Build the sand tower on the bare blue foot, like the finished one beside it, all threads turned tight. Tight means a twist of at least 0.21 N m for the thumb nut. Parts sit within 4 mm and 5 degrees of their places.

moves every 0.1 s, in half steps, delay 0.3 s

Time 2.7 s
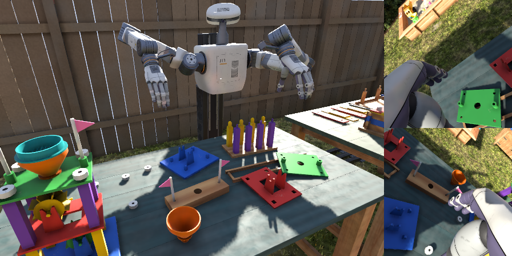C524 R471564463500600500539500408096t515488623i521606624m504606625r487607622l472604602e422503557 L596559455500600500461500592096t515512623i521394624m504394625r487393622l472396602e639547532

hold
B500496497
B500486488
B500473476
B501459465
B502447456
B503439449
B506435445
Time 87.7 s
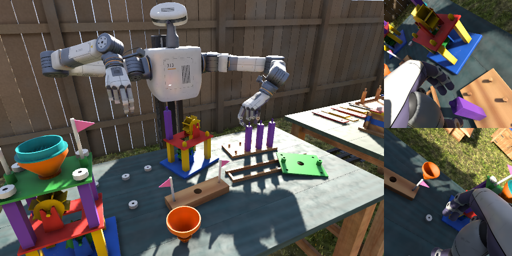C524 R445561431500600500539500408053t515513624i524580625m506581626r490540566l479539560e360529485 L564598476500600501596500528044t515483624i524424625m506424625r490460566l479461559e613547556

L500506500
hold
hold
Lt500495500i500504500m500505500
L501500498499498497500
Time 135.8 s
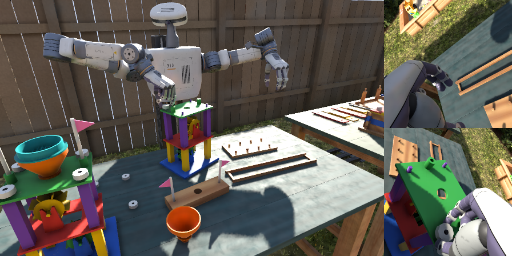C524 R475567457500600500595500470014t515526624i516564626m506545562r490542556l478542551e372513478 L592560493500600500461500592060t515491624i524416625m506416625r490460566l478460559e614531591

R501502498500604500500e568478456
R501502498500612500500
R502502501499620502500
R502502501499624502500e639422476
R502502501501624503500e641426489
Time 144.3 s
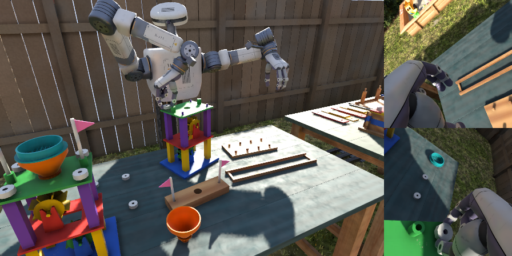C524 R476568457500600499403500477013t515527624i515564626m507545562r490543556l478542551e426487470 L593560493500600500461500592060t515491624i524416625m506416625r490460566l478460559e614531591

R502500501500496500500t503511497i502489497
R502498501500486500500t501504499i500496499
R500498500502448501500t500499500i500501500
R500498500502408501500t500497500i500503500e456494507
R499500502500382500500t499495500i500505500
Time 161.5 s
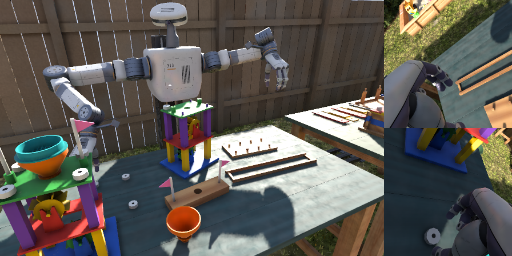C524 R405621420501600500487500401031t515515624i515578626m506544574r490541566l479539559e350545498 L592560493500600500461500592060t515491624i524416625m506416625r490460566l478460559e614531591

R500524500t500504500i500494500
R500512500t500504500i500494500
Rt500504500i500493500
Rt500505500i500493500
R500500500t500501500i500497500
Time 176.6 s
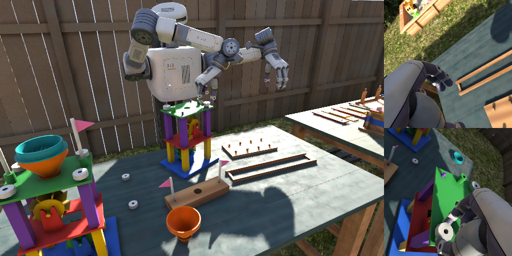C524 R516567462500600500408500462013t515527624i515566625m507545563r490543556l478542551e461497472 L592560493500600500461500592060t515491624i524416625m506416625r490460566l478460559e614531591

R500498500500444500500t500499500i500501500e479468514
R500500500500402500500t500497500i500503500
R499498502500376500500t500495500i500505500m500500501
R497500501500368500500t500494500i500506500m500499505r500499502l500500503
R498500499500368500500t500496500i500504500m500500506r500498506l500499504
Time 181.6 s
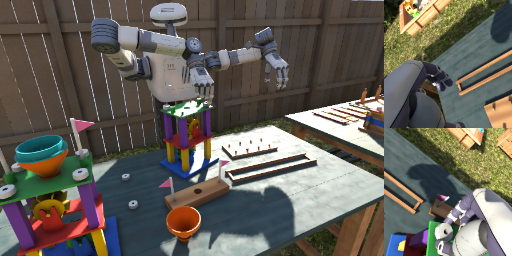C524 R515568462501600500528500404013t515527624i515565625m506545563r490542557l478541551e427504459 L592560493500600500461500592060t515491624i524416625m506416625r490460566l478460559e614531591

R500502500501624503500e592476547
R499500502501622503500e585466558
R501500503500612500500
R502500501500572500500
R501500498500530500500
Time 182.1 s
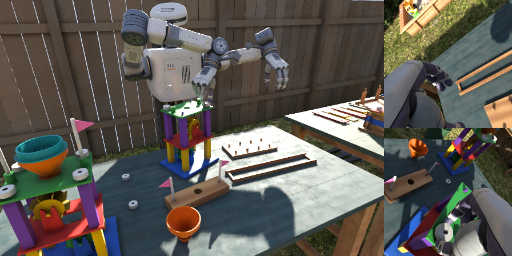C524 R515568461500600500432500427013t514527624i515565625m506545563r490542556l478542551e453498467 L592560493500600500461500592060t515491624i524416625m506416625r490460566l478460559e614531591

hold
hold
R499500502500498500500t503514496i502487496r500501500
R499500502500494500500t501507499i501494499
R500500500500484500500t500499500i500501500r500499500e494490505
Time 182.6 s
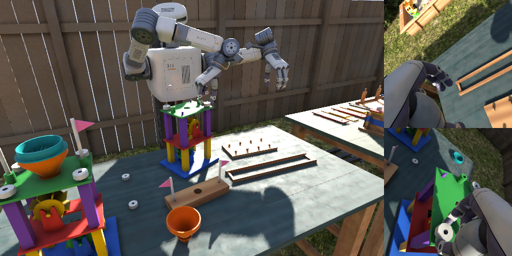C524 R516568461500600500407500462013t514527624i515565625m506545563r490542556l478542551e461497472 L592560493500600500461500592060t515491624i524416625m506416625r490460566l478460559e614531591

R500500500500444500500t499497500i500502500r500499500e479468514
R497500501500402500500t499496500i500504500
R497500501500374500500t500494500i500506500m500500502r500499502l500499502
R497500501500370500500t500496500m500500506r500499503l500499503
R500500500500368500500t501498500r500499507l501498506
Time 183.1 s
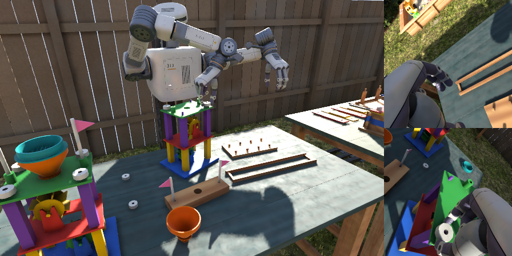C524 R516568462500600500419500441016t515525624i515567625m506545563r490542556l478542551e460494473 L593560493500600500461500592060t515491624i524416625m506416625r490460566l478460559e614531591

R500500500500368500500m500500506r500499506l500500504e382516463
R500500500500366500500m500499505l500500502
R500500500501368498500m500500502r500500502l500500502e373548463
R498500499501380498500m500500502r500500502
R499500497501390498500m500500502r500500502
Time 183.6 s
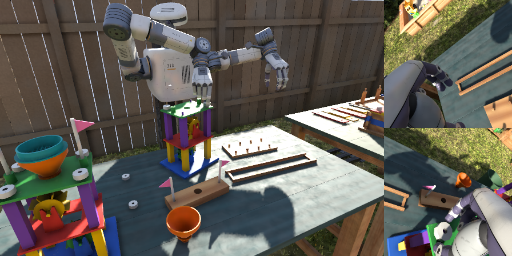C524 R516568462500600500516500401023t515520624i515573625m506544570r490540563l478540556e438493467 L593560493500600500461500592060t515491624i524416625m506416625r490460566l478460559e614531591

R500500500501400498500l500500502e429560478
R501500498501404498500
R501500498501408498500e470572476
R501502498500406500500l501499501e488610463
R501502498500402500500e513636458
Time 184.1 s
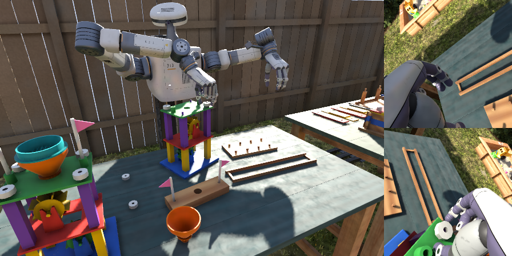C524 R515568462500600500590500457023t515520624i515573625m506544574r490540565l478540559e413506460 L592560493500600500461500592060t515491624i524416625m506416625r490460566l478460559e614531591

R501502498500398500500e541640462
R501502498500390500500
R500500500500380500500
R502498501500372500500
R502500501500370500500e613510499
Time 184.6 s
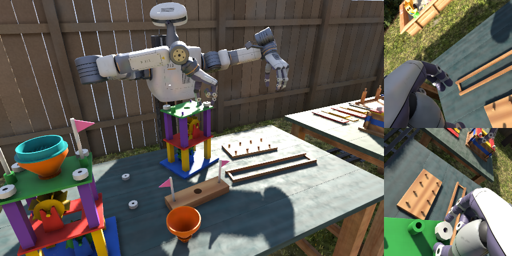C524 R515568462500600500593500536023t515520624i515573625m506544574r490540566l479539560e412531452 L592560493500600500461500592060t515491624i524416625m506416625r490460566l478460559e614531591

R502500501500406500500
R502500501498454499500
hold
hold
R498500499
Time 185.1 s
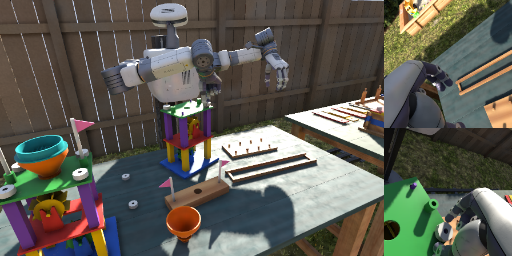C524 R516568462501600501528499596023t515520624i515573625m506544574r490540566l479539560e434540450 L593561493500600500461500592060t515491624i524416625m506416625r490460566l478460559e614532591

Rt500505500i500495500
R501500498500498500500
R500500500500496500500t500505500i500495500
R500500500500494500500t500504500i500494500
Rt500504500i500494500
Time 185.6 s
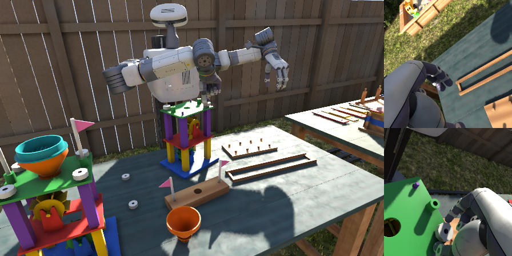C524 R515568462501600500526500596019t515523624i515571626m506544574r490540566l479539560e436540450 L593560493500600500461500592060t515491624i524416625m506416625r490460566l478460559e614532591

R501500498500496500500t500504500i500499500
R498500499500512500500t500504499i501495498l500500499
R498502499499556502500t500509498i501489497m500500497r500501498l500500498e447494496
R498502499499598502500t501513496i502484495r500500497l501500497
R498500499500618500500m500500497e393478502
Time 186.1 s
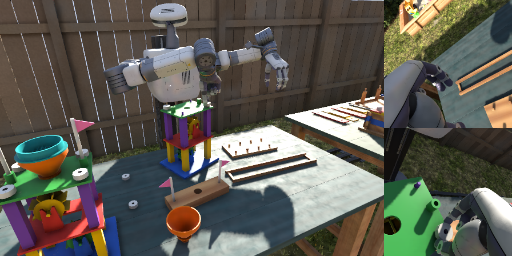C524 R515567462501600500523500597013t515527625i515567626m506544574r490540566l479539560e437540450 L592560493500600500461500592060t515491624i524416625m506416625r490460566l478460559e614532591

R498500499501620498500t502515496m500500497r500500497l501501497
R501500498501614498500i502486496m500500497r500500497
R500500500501610498500m500500497l500500498e436442518
R500500500501604498500m500500497r499500497l500500498
R499500502501600498500
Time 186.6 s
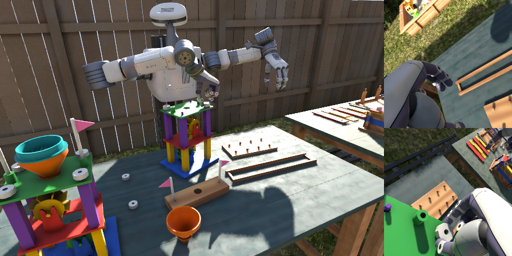C524 R515568462499600500587501550012t514527624i515565625m507544570r491540562l479539556e419536450 L592560493500600500461500592060t515491624i524416625m506416625r490460566l478460559e614531591

R500500500501598498500m500500497r500501497l500501498e502438515
R502500501500602500500e524424516
R500500500500604500500t503515496m500500497r500501498l500501498
R502500501500610500500e573432514
R500500500502618501500
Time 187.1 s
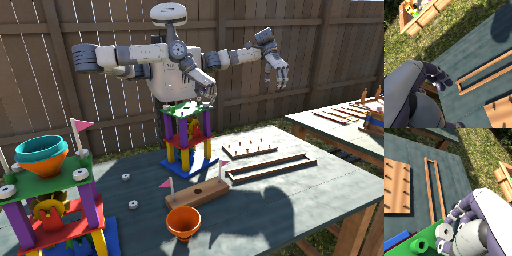C524 R515568462500600500594500467012t514527624i515565625m507544565r490541558l479540553e410522454 L592560493500600500461500592060t515491624i524416625m506416625r490460566l478460559e614531591

R501500498502622501500m500501499r500501499l500501499
R501500498500624500500e618458524
R502500501499624502500
R501500503499622502500e613480529
R501502503501622503500e601472540
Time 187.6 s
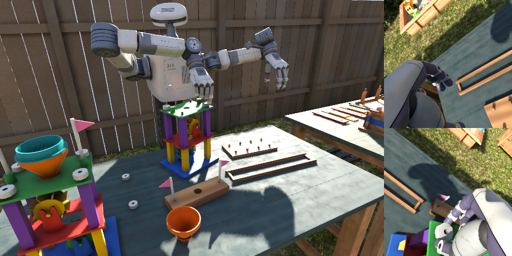C524 R515568462501600501527500404012t515527624i515565625m507545563r490542556l478541551e427507458 L592560493500600500461500592060t515491624i524416625m506416625r490460566l478460559e614531591

R499502502502624501500e592450560
R500500500500622500500e583452563
R500500500500612500500
R501500498500572500500
hold
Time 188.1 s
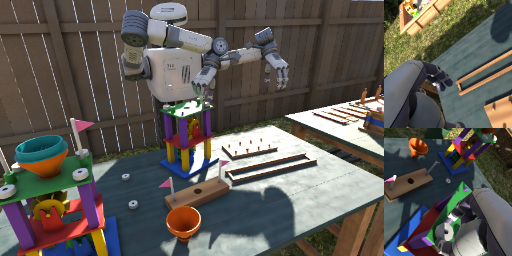C524 R515568462501600500432501427012t516527624i515565625m507545562r490542556l478542551e453499467 L592560493500600500461500592060t515491624i524416625m506416625r490460566l478460559e614531591

R498500499500504500500
hold
hold
hold
R500500500500496500500t501507498i501493498
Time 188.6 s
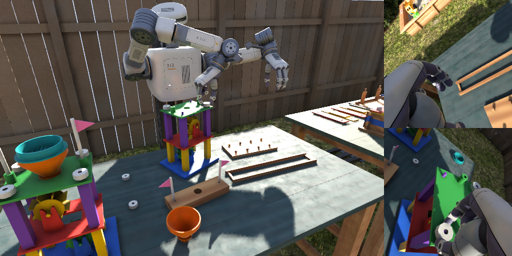C524 R515568462501600500408500461013t516527624i515565625m507545562r490542556l478542551e461497472 L592560493500600500461500592060t515491624i524416625m506416625r490460566l478460559e614531591

R499500502500486500500t500499500i500499500e497486510
R501500503500448500500t500498500i500502500e481472513
R501500503500406500500t500496500i500504500
R499500502500380500500t499495500i500507500m500499503r500499502l500499501e431474491
R498498499500374500500m500498507r500498506l501497503
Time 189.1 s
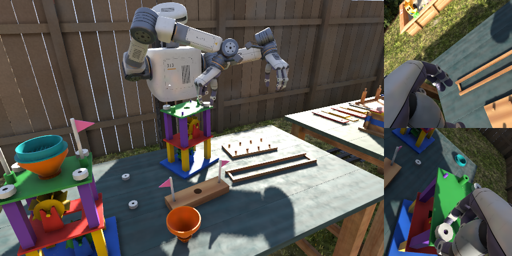C524 R515568462501600500410500456014t516526624i515566625m507545562r490542556l478542551e461496472 L592560493500600500461500592060t515491624i524416625m506416625r490460566l478460559e614531591

R498500499500376500500m500498507r500499505l501498505e403494474
R500500500500374500500m499500506
R499500502500376500500m499501505r500500502l500500502e385524465
R500500500501374498500r500500502l500500502
R500500500501378498500e384550468
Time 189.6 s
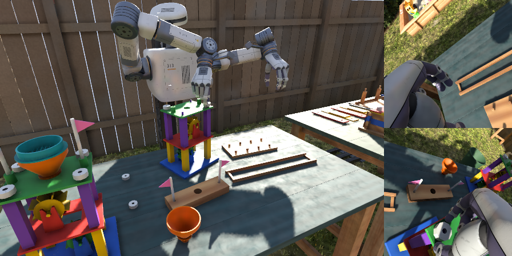C524 R515568462500600500488500401022t515521624i515573625m507543569r490540561l479539555e444491470 L592560493500600500461500592060t515491624i524416625m506416625r490460566l478460559e614531591

R499502497501384498500m500500502r500500502l500500502
R500500500501394498500r500500502l500500502
R501500498501402498500
R501500498501410498500r500500502l500500502
R501500496500410500500e481594467
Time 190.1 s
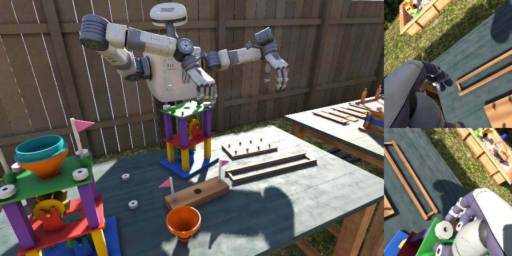C524 R515568462500600500579500438023t515520624i515574625m506543574r490540564l478539558e418501462 L592560493500600500461500592060t515491624i524416625m506416625r490460566l478460559e614531591

R501500498500408500500e500624460
R501502498500402500500e525644460
R499502497500394500500e551624470
R500502500500398500500
R501500503501432498500
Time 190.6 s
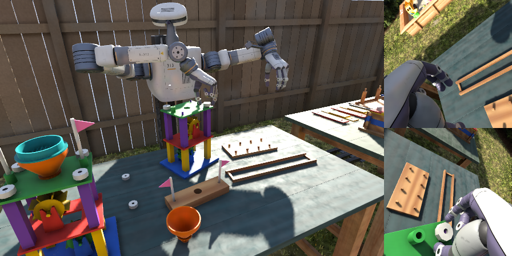C524 R515568462500600500599500511023t515520624i515574625m506543574r490540566l478539560e410522454 L592560493500600500461500592060t515491624i524416625m506416625r490460566l478460559e614531591

hold
hold
hold
R501500498499498502500t500502500i500497500
R501500498499496502500t500505500i500495500
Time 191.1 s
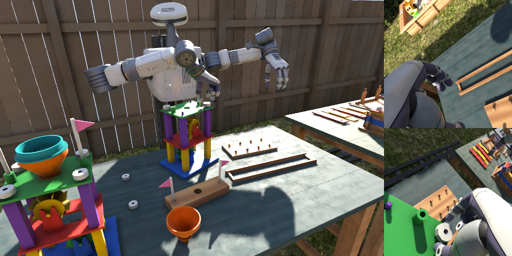C524 R516568462501600501578499563023t515520624i515574625m506543574r490540566l478539560e420539450 L593560493500600500461500592060t515491624i524416625m506416625r490460566l478460559e614531591

R501500498500496500500i500495500
R501500498500496500500t500504500i500495500
R501502498500494500500t500504500i500495500
R501502498500502500500i500494500
R500502500500542500500t500504500i500499500
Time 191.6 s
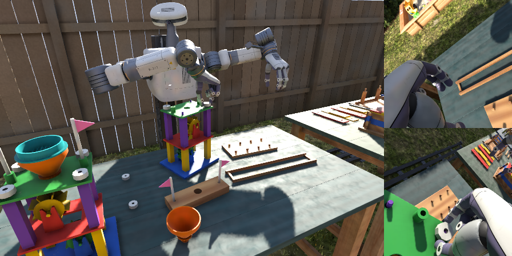C524 R515568462500600500577499564016t515525624i515569626m506543574r490540566l478539560e420539450 L593560493500600500461500592060t515491624i524416625m506416625r490460566l478460559e614531591

R500500500500586500500t500504499i500495498m500500499l501500499e438464510
R497500501500606500500t501509498i501490497m500500497r500500497l501500497e435440515
R497498501500606500500t502513496i502485495
R500498500500602500500i502486496m500500497l501500497
R502500501500602500500t502514496i502486496m500500497r500500497l501500497e500438513
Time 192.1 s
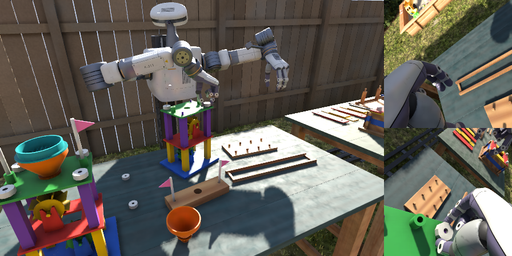C524 R516568462500600500594500535013t514527624i515566625m506543574r490540566l479539559e416537451 L593560493500600500461500592060t515491624i524416625m506416625r490460566l478460559e614531591

R502498501501602498500m500500497e523430513
R502498501500606500500m500500497r499500497l500500498
R502498501500610500500m500500497r499500497l500500498e570434511
R502500501500616500500
R500498500500620500500t503514496m500500497r500501497l500501498e605446518
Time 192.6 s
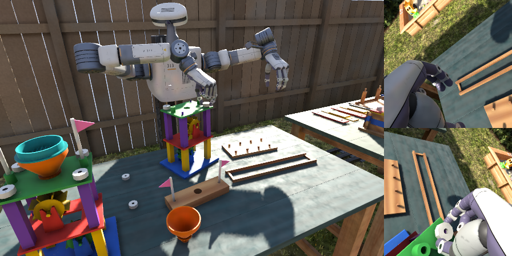C524 R515568462500600500588500452012t514528624i515565625m506544569r491540561l480539555e411521454 L592560493500600500461500592060t515491624i524416625m506416625r490460566l478460559e614531591

R500498500500624500500
R500498500499624502500e616468523
R502500501501622503500m500501498r500501499l500501499e613466535
R502500501501622503500e603444553
R499500502501622503500e593438566
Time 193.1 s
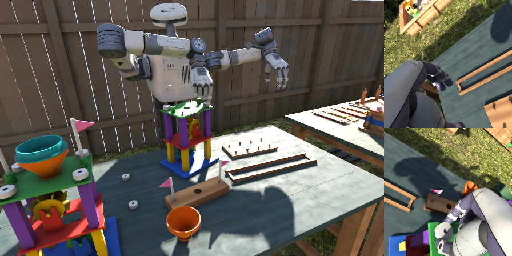C524 R515568462501600500509500400011t515528624i515565625m506544565r490541557l479540552e432508457 L592560493500600500461500592060t515491624i524416625m506416625r490460566l478460559e614531591

R499498502499614502500r500501499l500501499e580444567
R500498500500578500500e552466548
R501496498500528500500
R498498499500468500500
R498498499500426500500
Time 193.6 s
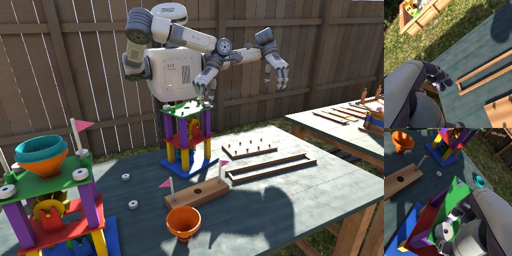C524 R516568462500600500422500437012t515528624i515565625m506545563r490542556l478542551e456497470 L593560493500600500461500592060t515491624i524416625m506416625r490460566l478460559e614531591

R499498502500408500500
R500498500500416500500
R500498500500458500500
R500498500501502498500
R502500501500518500500
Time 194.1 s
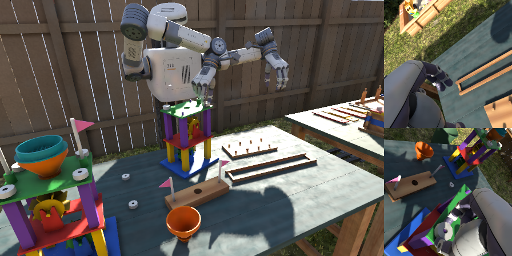C524 R515568462500600500452500412012t517528624i515566625m506545563r490542556l478542550e452493471 L592560493500600500461500592060t515491624i524416625m506416625r490460566l478460559e614531591

R501500503500512500500
hold
hold
hold
hold
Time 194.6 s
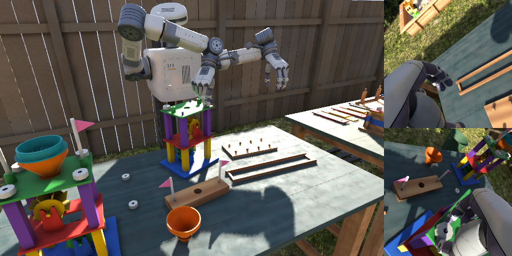C524 R516568462500600500456500410012t516528624i515566625m506545563r490542556l478542550e450493470 L593560493500600500461500592060t515491624i524416625m506416625r490460566l478460559e614531591

Rt500510498i501489498
R500498500t500503499i500496499
R500494500t500499500i500501500
R500486500t500497500i500503500
R500468500t500495500i500505500
R495452494t500487500i500512500m500499505r500500503l500498504
R473444473500496500500t500489500m500498507r500499504l500499503
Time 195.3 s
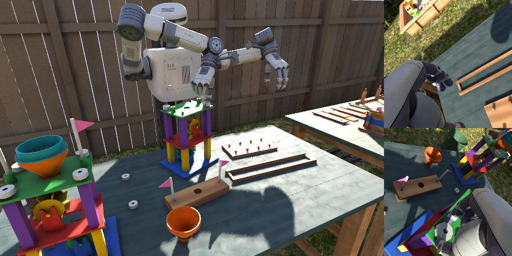C524 R515567462500600500456500410014t515527624i515567625m506545563r490542556l478542550e450493470 L592560493500600500461500592060t515491624i524416625m506416625r490460566l478460559e614531591

R448450446500490500500m500499508r500498508l501498506
R424472420500476500500m500500506l501499502
R410494405500464500500m500501504l500500502
R405514402500454500500r500500502l500500502e355536474
R405526402500450500500r500500502l500500503e353548482
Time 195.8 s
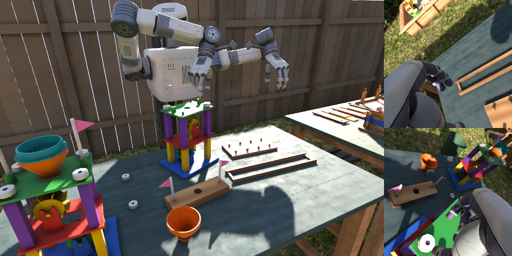C524 R511557457500600500458500409031t515515624i515579626m506543570r490541560l478540554e441490470 L593560493500600500461500592060t515491624i524416625m506416625r490460566l478460559e614531591

R406538404500446500500m500500501l500500502e354562491
R408546405498442499500l500500502e360574499
R411554408498438499500e372580509
R413560410498436499500l501499501e384584516
R416568413498436499500e402584520
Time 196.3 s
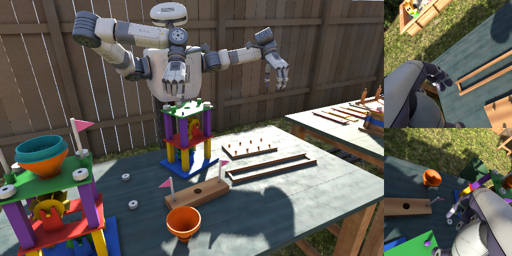C524 R489560434500600501494501400033t515514624i515580626m506544574r490540566l478540558e407500464 L592560493500600500461500592060t515491624i524416625m506416625r490460566l478460559e614531591

R419574416498438499500e423578518
R422584419498438499500e443570514
R427592423498438499500
R434602429498440499500
R444610439498442499500
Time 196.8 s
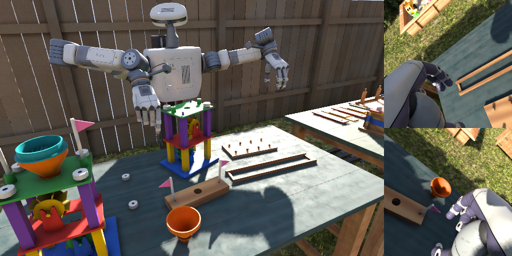C524 R468575412500600501545500411033t515514624i515580626m506544574r490540566l479539560e381519467 L592560493500600500461500592060t515491624i524416625m506416625r490460566l478460559e614531591

R455612450497448501500
R466610462497456501500
R478596476498464499500
R488584486498472499500e522544484
R494564494498480499500e519530487
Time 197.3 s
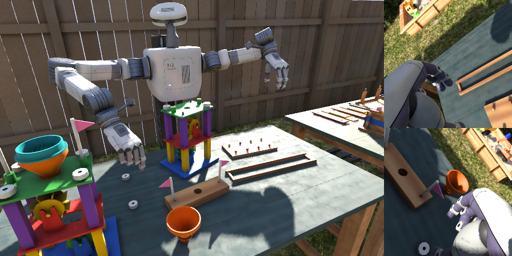C524 R453600396500600501582500442033t515514624i515580626m506544574r490540566l479539560e377535466 L592560493500600500461500592060t515491624i524416625m506416625r490460566l478460559e614531591

R497548497499486502500
R498526499
hold
hold
hold
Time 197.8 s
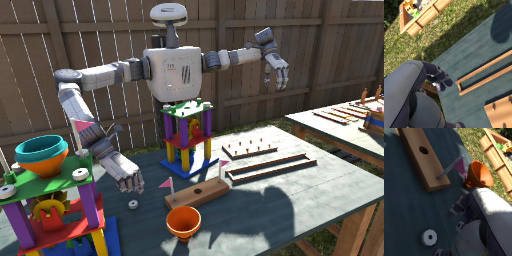C524 R449619392500600500592500461033t515514624i515580626m506544574r490540566l479539560e382546462 L592560493500600500461500592060t515491624i524416625m506416625r490460566l478460559e614531591

hold
R500518500t499505501i500495500
R500536500
R501550503t500505500i501494500
R500548500t500505500i500494500
R500538500t500505500i500494500
